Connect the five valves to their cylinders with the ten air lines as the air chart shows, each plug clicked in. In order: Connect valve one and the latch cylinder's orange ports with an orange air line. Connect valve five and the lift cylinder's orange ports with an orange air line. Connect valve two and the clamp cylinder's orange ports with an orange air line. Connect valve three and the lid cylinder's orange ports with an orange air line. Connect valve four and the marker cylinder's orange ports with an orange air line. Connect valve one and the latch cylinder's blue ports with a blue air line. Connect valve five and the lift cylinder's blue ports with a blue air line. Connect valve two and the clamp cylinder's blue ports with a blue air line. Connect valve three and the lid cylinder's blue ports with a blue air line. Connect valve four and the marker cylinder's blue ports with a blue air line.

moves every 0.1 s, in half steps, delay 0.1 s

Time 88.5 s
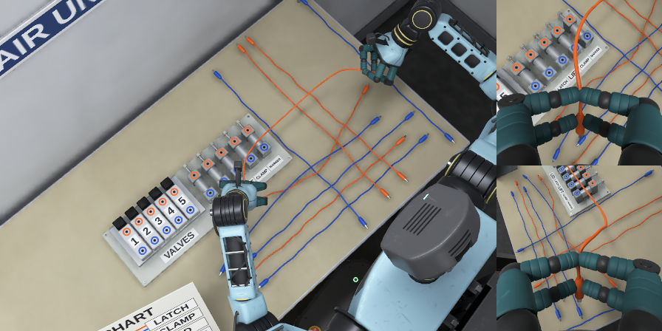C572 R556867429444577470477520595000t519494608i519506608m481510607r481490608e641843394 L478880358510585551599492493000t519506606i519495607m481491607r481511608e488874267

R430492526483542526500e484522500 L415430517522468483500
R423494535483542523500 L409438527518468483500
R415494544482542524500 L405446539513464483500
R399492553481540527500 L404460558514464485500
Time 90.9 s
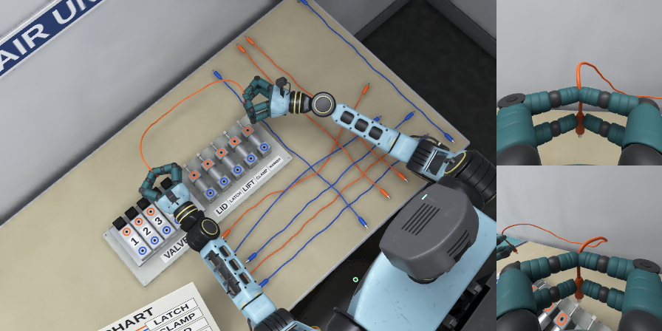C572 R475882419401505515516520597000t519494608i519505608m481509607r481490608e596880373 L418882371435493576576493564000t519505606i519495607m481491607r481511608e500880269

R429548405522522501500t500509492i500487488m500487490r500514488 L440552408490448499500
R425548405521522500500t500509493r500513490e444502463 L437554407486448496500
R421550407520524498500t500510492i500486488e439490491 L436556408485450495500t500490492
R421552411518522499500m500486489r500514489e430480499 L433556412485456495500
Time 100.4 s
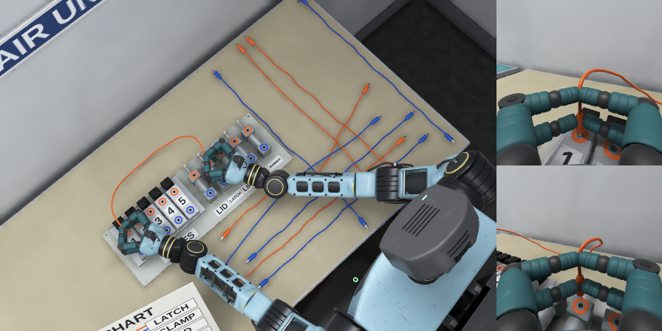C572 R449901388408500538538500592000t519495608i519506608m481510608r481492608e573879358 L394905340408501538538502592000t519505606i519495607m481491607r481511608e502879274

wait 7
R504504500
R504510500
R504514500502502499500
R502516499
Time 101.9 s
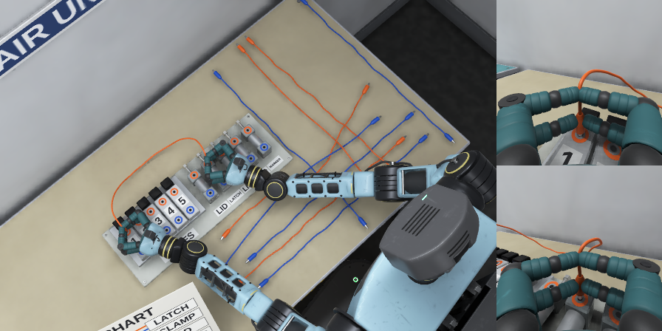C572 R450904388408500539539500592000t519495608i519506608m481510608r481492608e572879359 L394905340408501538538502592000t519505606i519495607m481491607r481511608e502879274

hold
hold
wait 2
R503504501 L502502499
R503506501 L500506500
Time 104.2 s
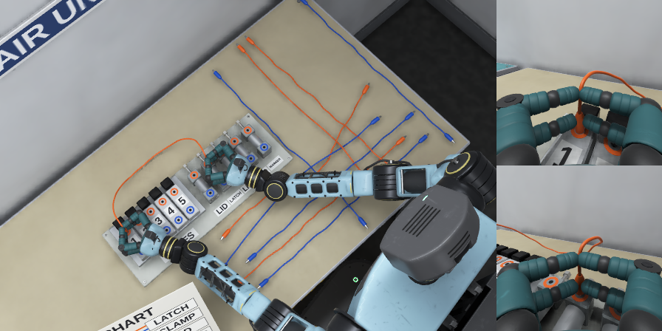C572 R450907388408501538538500592000t519492607i519507607m481509607r481491607e572878360 L394907341408502538539502592001t519509607i519492608m481489608r481512608e500878274

R548486479t500495501i500506502m500505502r500494502 L549480481t500507502i500493501m500496501
R558482476t500499500r500498500 L558476476t500502501i500497501r500501501
R557484479 L555476475t500499500m500499500
R539490484 L538484483i500501500
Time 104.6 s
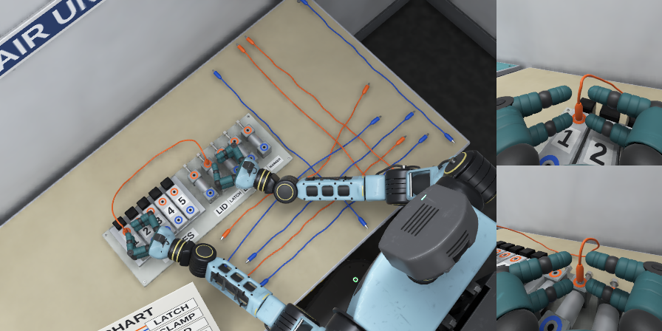C572 R457905385408501538538500592013t519485609i519514609m481515609r481485609e580882357 L402905338408502539539502592015t519516610i519485609m481485609r481515609e510882272

L519490489m500501500
R507498496 L507496496
hold
hold
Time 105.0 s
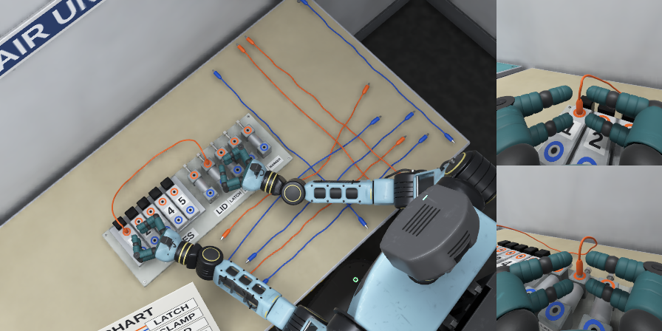C572 R460904383408501538538500592013t519485609i519514609m481515609r481486609e585884355 L405904336408502538539502592013t519515609i519485609m481485609r481515609e516884271

L503498498
hold
hold
Re496496514
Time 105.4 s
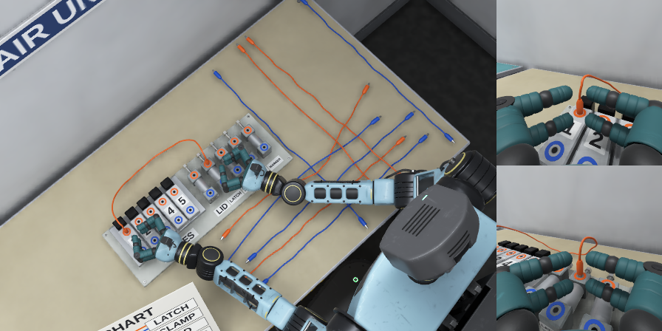C572 R461904383408501538538500592013t519485609i519514609m481515609r481486609e585884355 L405904336408501538538502592013t519515609i519485609m481486609r481514609e516884271

Re498494524
R501498502e496492530
R497500502499500498500e491494521
R488502507497500495500 Le492502493
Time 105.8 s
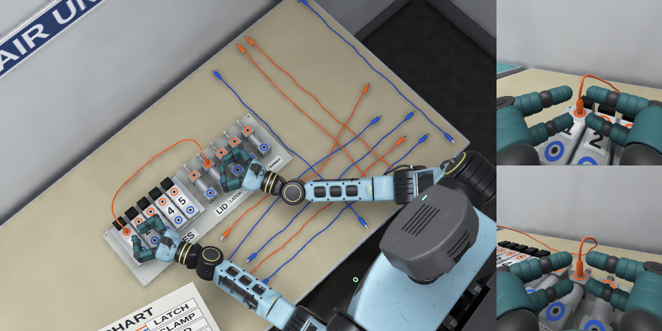C572 R460904383408501538538500592013t519485609i519514609m481515609r481486609e585884358 L405904336408501538538502592013t519515609i519485609m481486609r481514609e516884271

R475502509497500490500
R465504515495500487500
R455506519494500485500
R455506519494500485500
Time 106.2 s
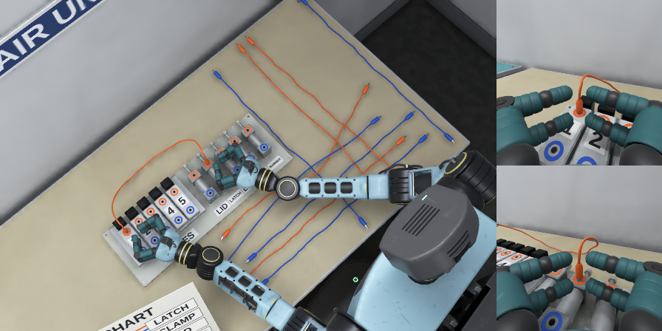C572 R456905385408506538538500592013t519485609i519514609m481515609r481486609e582883358 L405904336408501538538502592013t519515609i519485609m481486609r481514609e515884270

R461506516494500485500
R469504511494500490500
R477504508495500491500
R484502505
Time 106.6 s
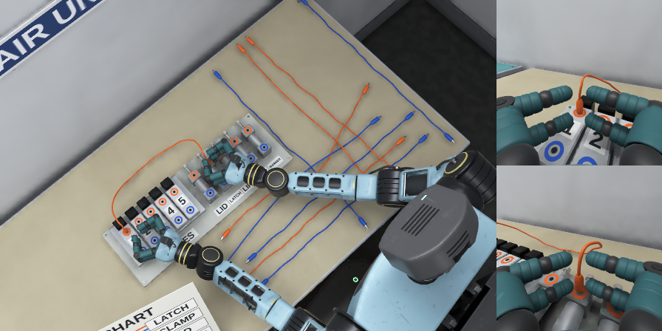C572 R449906388409514538538500592013t519485609i519514609m481515609r481486609e574880356 L405904336408501538538502592013t519515609i519485609m481486609r481514609e515884270

R490500503497500495500
R495500503
hold
hold
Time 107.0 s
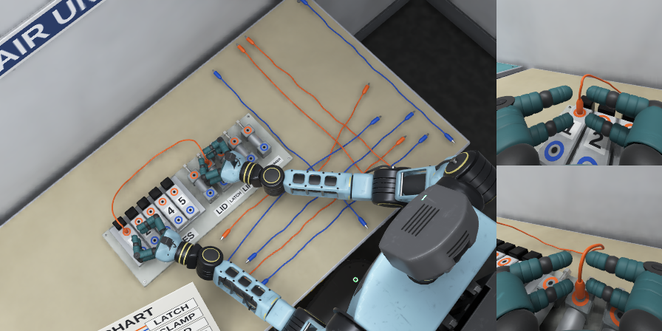C572 R447907389409517538538501592013t519485609i519514609m481515609r481486609e571879356 L405904336408501538538502592013t519515609i519485609m481486609r481514609e515884270

hold
Rt500503500i500496500m500496500r500503500
Rt500505500i500495500m500495500r500505500
Rt500505500i500495500m500495500
Rt500505500i500495500m500500499r500499500
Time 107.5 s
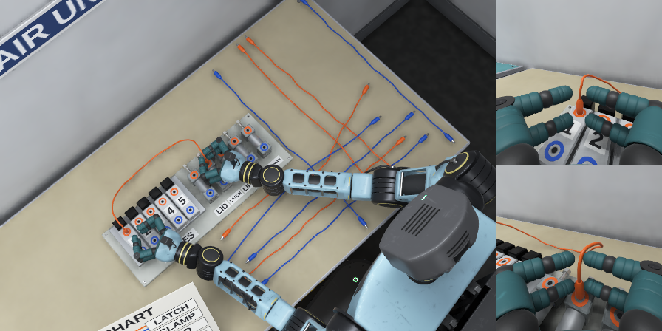C572 R447907389409517538538501592006t519489609i519511609m481513610r481488609e571879356 L405904336408501538538502592013t519515609i519485609m481486609r481514609e515884270

Rt500505500i500495500r500499499
Rt500505500i500495500
Rt500502499i500497498m500497498r500503499
Rt500507494i500489491m500488493r500512493
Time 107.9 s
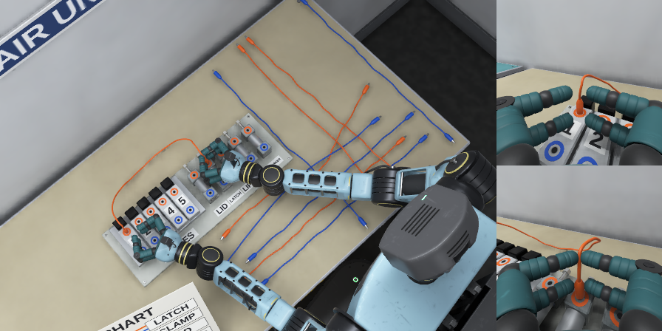C572 R447907389409517538538501592001t519492611i519509611m481513609r481487609e571879356 L405904336408501538538502592013t519515609i519485609m481486609r481514609e515884270

Rt500512489i500482483m500482486r500518486
Rt500514487i500479479m500480482r500520482
hold
R502496499
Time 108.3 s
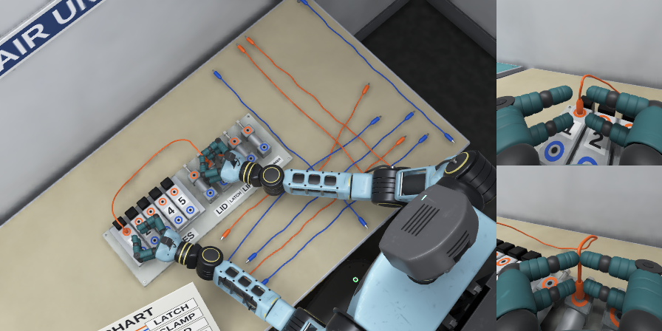C572 R447907389409517538538501592000t519493609i519508609m481511609r481489608e571879356 L405904336408501538538502592013t519515609i519485609m481486609r481514609e515884270

Ri500481482
hold
R503496498
hold
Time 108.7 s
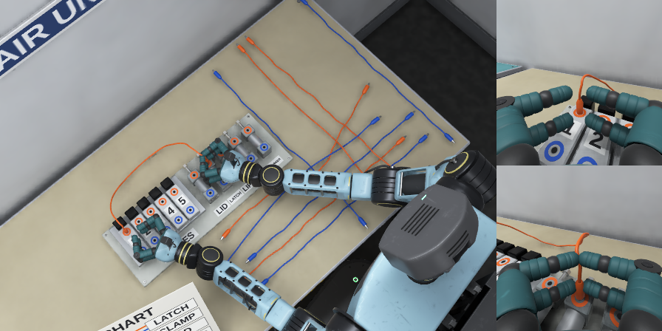C572 R447907389409517538538501592000t519493608i519507609m481511609r481490608e571879356 L405904336408501538538502592013t519515609i519485609m481486609r481514609e515884270

R503496498
hold
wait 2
R502498499
hold
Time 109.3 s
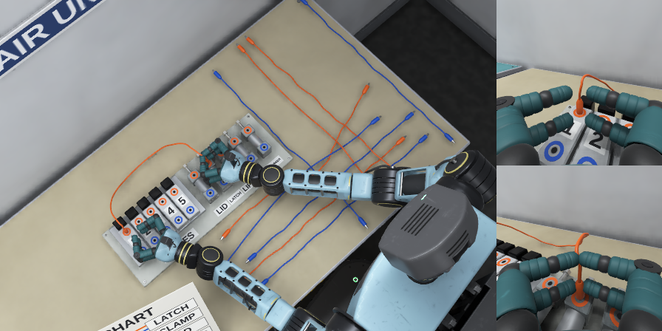C572 R447907389409517538538501592000t519493608i519507609m481511609r481490608e571879356 L405904336408501538538502592013t519515609i519485609m481486609r481514609e515884270

R502500499
R502502499
R502504499
R500506500
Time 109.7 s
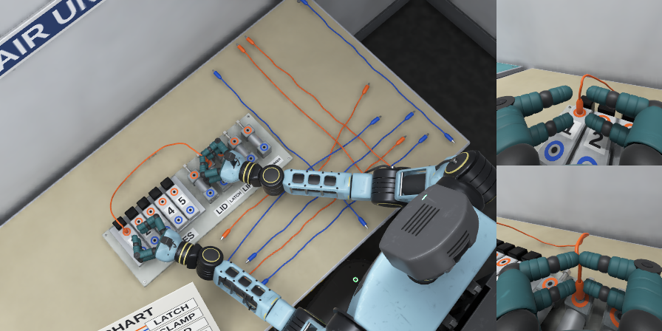C572 R447907389409517538538501592000t519493608i519507608m481511609r481490608e571879356 L405904336408501538538502592013t519515609i519485609m481486609r481514609e515884270

R500512500
R500518500r500518483
R500522500
R501522502
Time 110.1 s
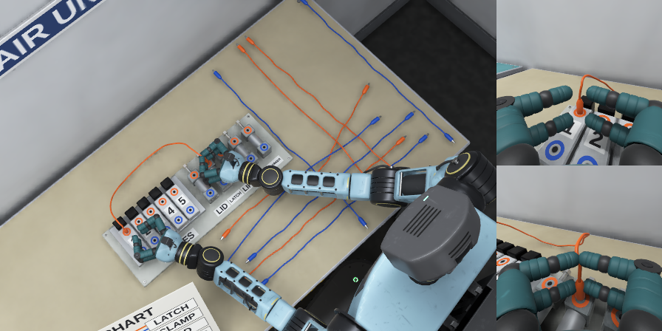C572 R447907389409517538538500592000t519493608i519507608m481511609r481490608e570878356 L405903336408501538538502592013t519515609i519485609m481486609r481514609e515884270

R501518502r500518484
hold
R503510501
R504508500
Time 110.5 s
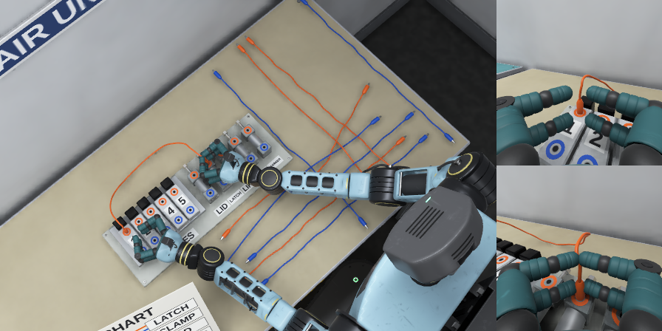C572 R447908389409517538538501592000t519493608i519507608m481511608r481490607e568877357 L406903336408501538538502592013t519515609i519485609m481486609r481514609e515884270

hold
hold
hold
hold
R504504500t500512489i500482482r500517485
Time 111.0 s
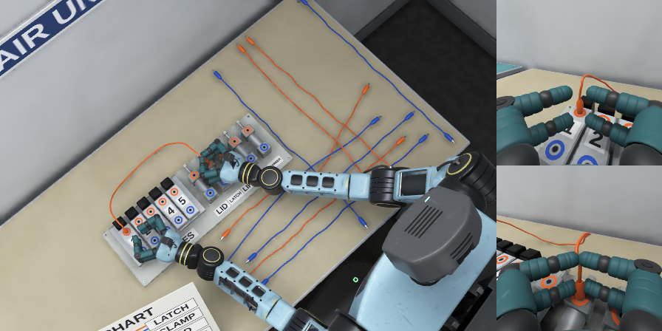C572 R447908389409517538538501592000t519493608i519507608m481511608r481490607e569877356 L405903336408501538538502592013t519515609i519485609m481486609r481514609e515884270

R506500499t500508493i500487488m500485488r500513490
R511498496t500499498i500498496m500495496r500504497
R518496492t500493500i500507500m500503500r500496501
R536490486t500492501i500508501m500504500r500495502
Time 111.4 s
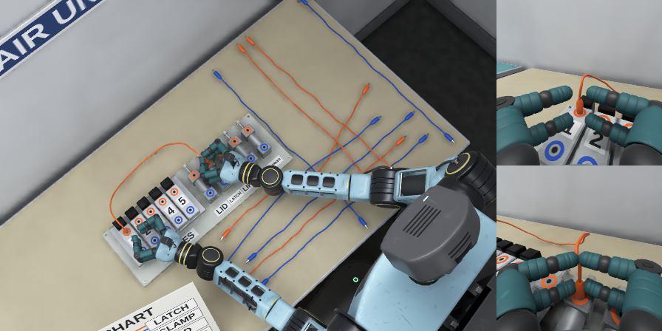C572 R447908389409518538538501592000t519493608i519507608m481511609r481490607e569878356 L405904336408501538538502592013t519515609i519485609m481486609r481514609e515884270

R551482480t500493502i500509502m500503500
R558474476t500497501i500505501
R558474476i500501500r500499500
R540482482t500501500
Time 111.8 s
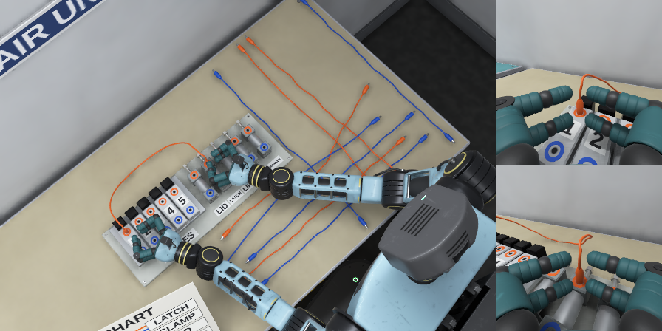C572 R454906386409518538538501592015t519485609i519516609m481515609r481485609e578882355 L405904336408501538538502592013t519515609i519485609m481486609r481514609e515884270

Rm500499500
R507496496r500501500
hold
hold
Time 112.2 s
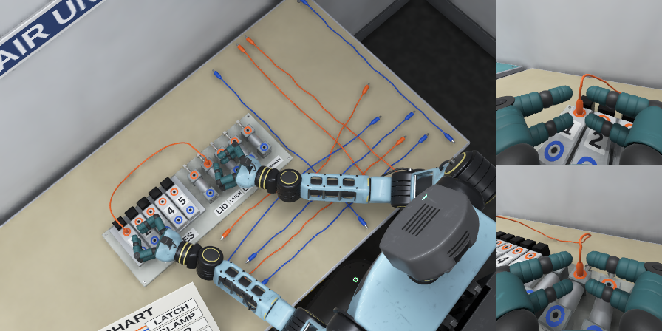C572 R458905385409517538538501592013t519486609i519515609m481514609r481485609e583884356 L405904336408501538538502592013t519515609i519485609m481486609r481514609e515884270

hold
R509494495503502501500 L513494499499500503500
R515490489506500503500 L522490499497500506500
R520486486513488502500 L531486498491504512500
R523484487520474502500 L533482497483508519500
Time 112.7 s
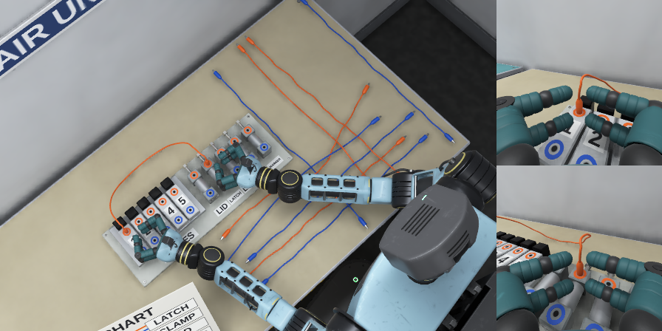C572 R458904384409517538539500592013t519486609i519515609m481514609r481486609e584884355 L406903336408501538538503592013t519515609i519485609m481486609r481514609e516885269

R527484491529464502500 L535480496476510526500
R532482495537458504500 L533476497468512532500
R535480501542454506500 L533478497466512538500
R537482504547454505500 L531478498466512541500
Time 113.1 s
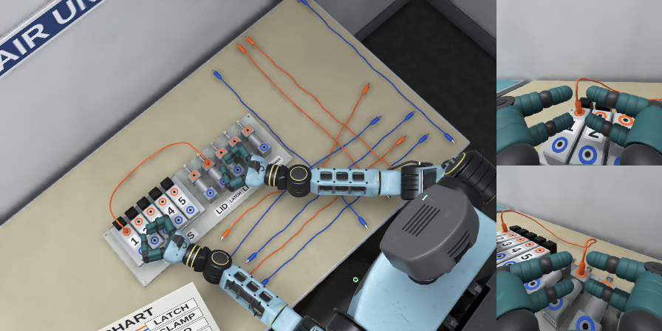C572 R462902382405512527526489596013t519486609i519515609m481514609r481486609e591884361 L411901336409495542541516590013t519515609i519485609m481486609r481514609e519886264

R542482508547454505500e532500507 L533480502467512542500
R545484514547454505500e528496516 L537482504468512544500
R552484523547452505500 L545486511469514543500
R562482531543450503500 L555488519472518539500
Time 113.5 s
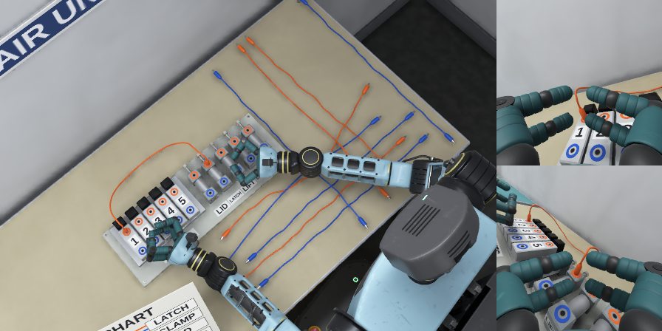C572 R468899383400505501499462593013t519486609i519515609m481514609r481486609e597884364 L417897336415483551539546580013t519515609i519485609m481486609r481514609e516887256

R581484548535448493500 L574494532475528533500
R599486563527450482500 L591500538476540526500
R616492577521460467500 L604506537470548512500
R624498583517472458500e577420601 L607512526465550499500
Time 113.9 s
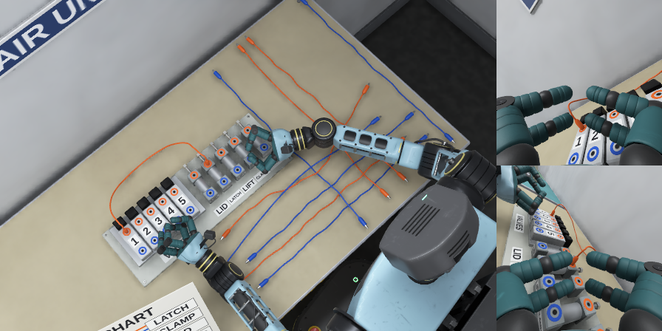C572 R480897389404510475474444579013t519486609i519515609m481514609r481486609e604879375 L428895341427476565538565566013t519515609i519485609m481486609r481514609e514886248

R622504580516484452500e580414588 L602512513459546489500
R617508576516496452500e578414571 L592510500453540483500
R606510568515502454500e570418554 L579506489450534478500
R600514562515506457500 L571504482447532475500
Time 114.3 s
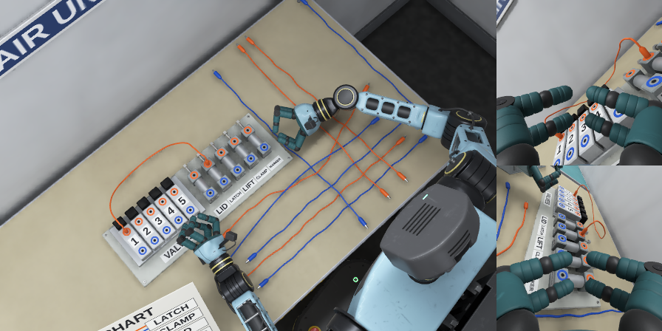C572 R500898401413535466452446569013t519486609i519515609m481514609r481486609e617866389 L445898345446495584554575539013t519515609i519485609m481486609r481514609e513884234

R594514559514508460500 L561502479447530475500
R590516557515510462500 L555504475445528476500
R586516554516510463500 L550504474445526476500
R584518551513510463500 L547506473442524476500
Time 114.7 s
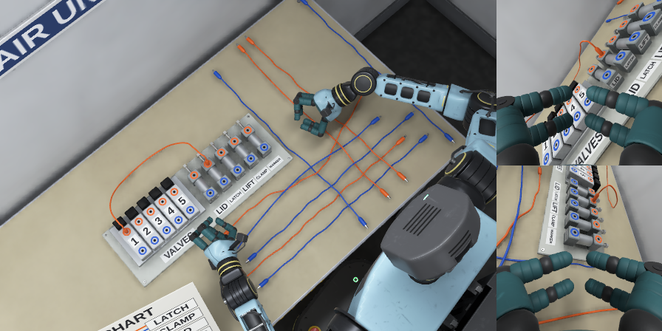C572 R514901411421555472443452567013t519486609i519515609m481514609r481486609e627854395 L454899342460523589566574511013t519515609i519485609m481486609r481514609e514882226

R582518550513510463500 L543506475442524476500
R582520550512510461500 L540508477442524476500
R579520549512508461500 L535510480440524477500
R578522547512508461500 L531514482440524479500
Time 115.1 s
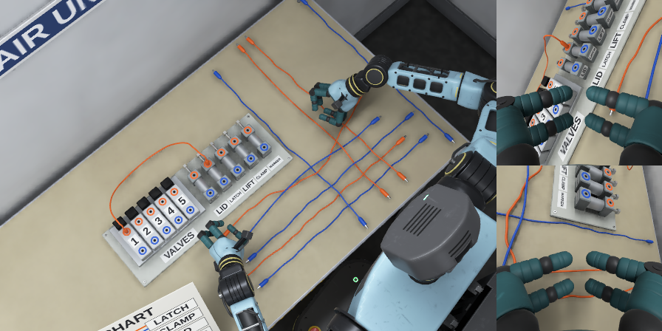C572 R530905421435574483437461567013t519486609i519515609m481514609r481486609e633845398 L463901338479557579575562476013t519515609i519485609m481486609r481514609e506879225

R576524548511508459500 L526516485440522479500
R576524548510506457500 L524522489439522482500
R575526549511506455500 L517528497437520483500
R573530546512504452500 L510532506436518486500
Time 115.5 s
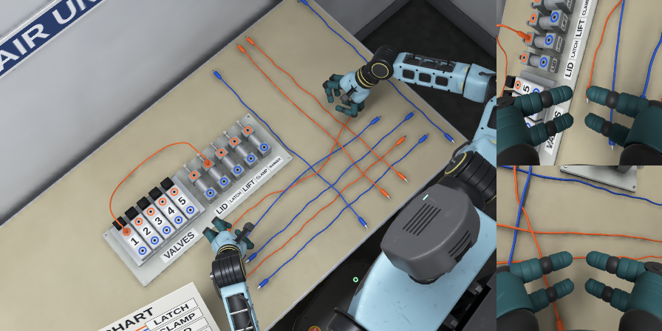C572 R543909429452587490433471568013t519486609i519515609m481514609r481486609e634840399 L468905336495582557576540449013t519515609i519486609m481486609r481514609e495877233

R568534546512502449500 L503540517435516491500
R564538544511500447500 L498548524437514495500
R558546541509502451500 L490560531443506501500
R551552537507504457500 L485568534452500505500
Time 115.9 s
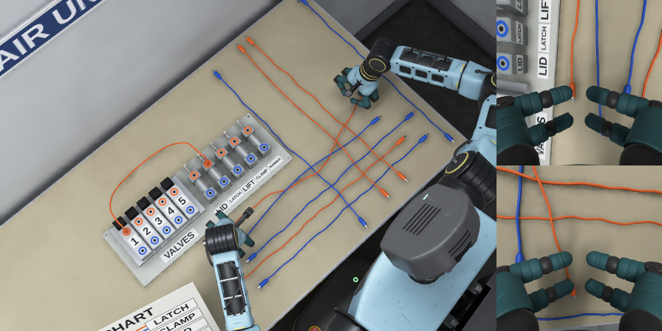C572 R555915437478597496428486568013t519486609i519515609m481514609r481486609e631842400 L470913337505597525572514432013t519515609i519485609m481486609r481514609e487875251

R537550525505504469500 L486562529467496507500
R521540513503502482500 L491548517481496506500
R509524504 L497530506
hold
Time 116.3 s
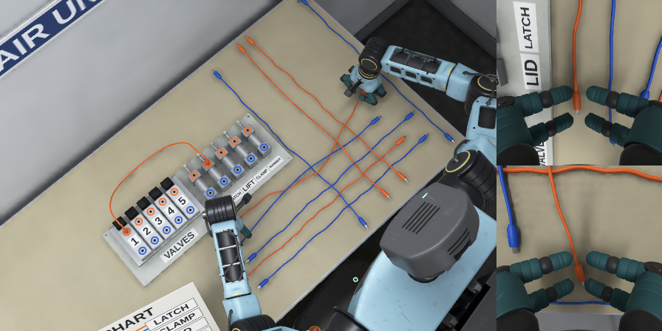C572 R563923443497600499428499569013t519486609i519515609m481514609r481486609e625847401 L467923342502600502572500431013t519515609i519485609m481486609r481514609e486872266

R502502496501500497500 L501504497501500502500
hold
hold
hold
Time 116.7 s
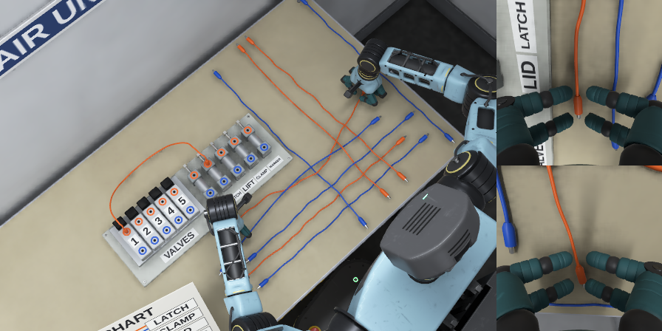C572 R563925443499600499427500569013t519486609i519515609m481514609r481486609e624848401 L467925342501600501572500431013t519515609i519485609m481486609r481514609e486872267

hold
hold
R497498495 L497500495
hold
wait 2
